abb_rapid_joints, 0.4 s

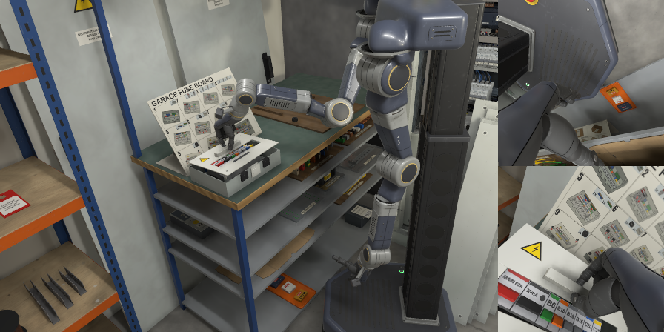R joints -52 48 39 68 -52 -81 44, 578 -9 958, -3 4 -100, 86 -50 -4, 3, tips 15 35 124, 16 60 125, 7 45 63, -10 43 56, -22 42 51. L joints 37 -10 2 18 70 -37 47, 171 93 513, 72 -58 -38, 49 6 87, 96, tips 15 12 123, 21 -106 124, 4 -106 125, -13 -107 122, -28 -104 102. Torso joints 660. Base. Camera 162 1231 1616, 23 -84 -50, -97 -21 -10
T_ROB_R: MoveAbsJ [-51.8,47.8,38.6,67.9,-52.1,-80.7,43.6], vmax, fine, tool0;
T_ROB_R: g_MoveTo 2.9;
T_ROB_R: Set_thumb [14.9,34.9,124.1];
T_ROB_R: Set_index [15.7,60.4,125.4];
T_ROB_R: Set_middle [7.0,45.3,62.5];
T_ROB_R: Set_ring [-10.2,42.7,55.8];
T_ROB_R: Set_little [-22.1,42.0,51.1];
T_ROB_L: MoveAbsJ [37.3,-9.9,2.1,17.5,70.2,-37.0,47.3], vmax, fine, tool0;
T_ROB_L: g_MoveTo 96.0;
T_ROB_L: Set_thumb [15.1,12.0,123.1];
T_ROB_L: Set_index [21.1,-105.7,124.2];
T_ROB_L: Set_middle [4.0,-106.2,125.3];
T_ROB_L: Set_ring [-12.5,-106.9,121.6];
T_ROB_L: Set_little [-28.1,-104.4,102.2];
Set_torso [660.5];
Set_base [0.0,0.0,0.0];

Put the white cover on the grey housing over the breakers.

T_ROB_R: MoveAbsJ [-51.8,48.5,38.5,66.7,-53.4,-81.8,46.0], vmax, fine, tool0;
T_ROB_R: g_MoveTo 0.0;
T_ROB_R: Set_thumb [16.0,50.5,118.5];
T_ROB_R: Set_index [17.6,45.3,120.1];
T_ROB_R: Set_ring [-10.5,42.1,56.2];
T_ROB_R: Set_little [-21.5,41.5,51.2];
T_ROB_L: MoveAbsJ [37.3,-9.9,2.1,17.6,70.1,-37.1,47.4], vmax, fine, tool0;
